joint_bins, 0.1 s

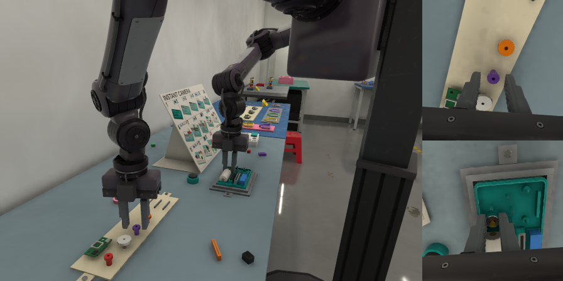R joints 74 -1 -115 91 -65 -17 73, 308 59 35, 0 0 -100, -94 -34 0, 16. L joints 84 86 -128 105 -48 -11 -130, 302 442 37, 0 0 -100, -82 -58 0, 32. Torso joints 778. Base. Camera -124 741 391, 57 -76 -31, -80 -61 3

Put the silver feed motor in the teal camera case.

128 128 128 128 128 128 128 0 127 127 128 127 129 128 128 74 128 128 128 128
